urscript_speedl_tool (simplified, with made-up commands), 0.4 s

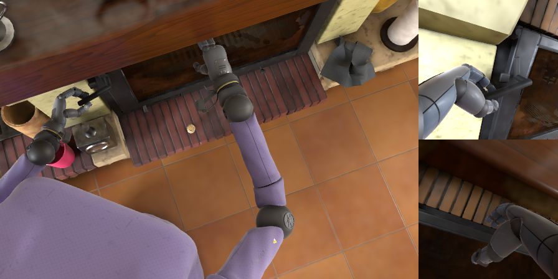R -26 1008 464, -49 64 59, -2 -69 73, 66, tips 17 -1 106, 26 81 107, 7 81 107. L -361 1173 386, 69 54 49, 41 27 -87, 10, tips 17 -22 105, 26 -48 107, 7 -48 107. Camera 1615, 1 98 22, 100 -1 0

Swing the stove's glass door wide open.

right: speedl(in_tool([0.003, -0.001, -0.003, 0.00, 0.00, 0.00]), a=5)
right: rq_move(52)
right: set_thumb([0.000, 0.000, 0.000])
right: set_index([0.000, 0.000, 0.000])
right: set_middle([0.000, 0.000, 0.000])
left: speedl(in_tool([0.002, 0.002, 0.000, 0.00, 0.00, 0.00]), a=5)
left: rq_move(255)
left: set_thumb([0.005, -0.060, -0.021])
left: set_index([0.000, 0.032, -0.021])
left: set_middle([0.000, 0.014, -0.010])
